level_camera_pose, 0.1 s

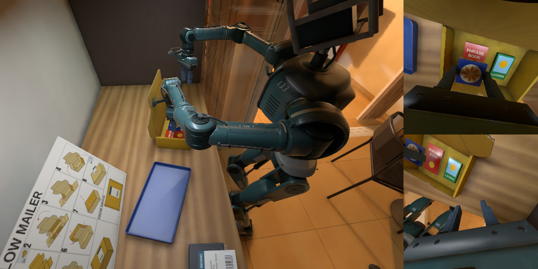R -46 557 886, -2 98 -21, -60 16 78, 44. L -88 643 641, 1 100 -1, 5 1 100, 59. Base. Camera 743, 4 74 67, 100 -6 0
R489639472498598479440516578044 L478661410501600499505501600059 B500500500

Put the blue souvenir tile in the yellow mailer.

R489639471 L478672412501600500505500600054
